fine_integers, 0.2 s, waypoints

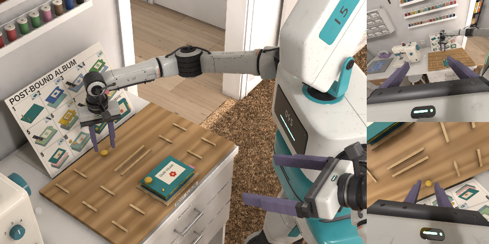R 611 -376 70, 0 0 -100, 100 9 0, 45. L 296 230 481, 66 -66 -37, -72 -69 -6, 128. Base. Camera 609 899 1279, -15 -73 -66, -98 21 -1
61136,-37617,7013,-21113,-23202,33,4541,29647,23009,48062,21087,-9507,14708,12800,0,0,0

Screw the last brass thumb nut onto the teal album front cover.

61488,-38228,6964,-20350,-23917,-19,4541,29649,23027,48056,21081,-9508,14705,12800,8,2,2
